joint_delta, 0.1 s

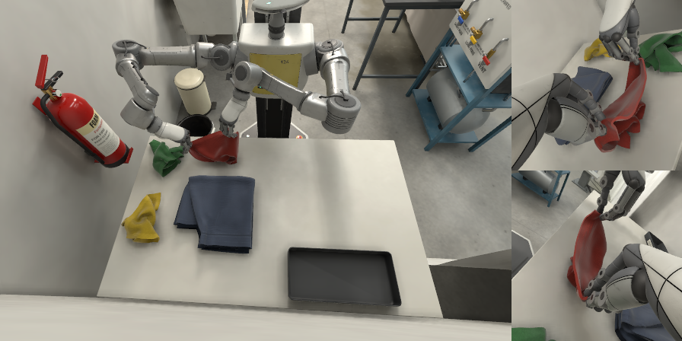R joints 39 96 -26 120 133 -68 -51, 474 -356 107, 1 5 -100, 9 99 5, 0, tips 18 47 135, 27 58 137, 6 45 132, -11 51 131. L joints 99 23 -69 132 62 -92 98, 417 -166 154, 2 -1 -100, -86 52 -2, 0, tips 18 -49 134, 25 -67 134, 7 -63 137, -11 -60 132. Torso joints 550. Base. Camera 1021 13 919, -48 -7 -87, -8 100 -4

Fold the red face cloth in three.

R509515511495512498522500t507546473i490470485m499494495 L497512508501501515474500t505460475i497520492m499517492r500500500 B500500500
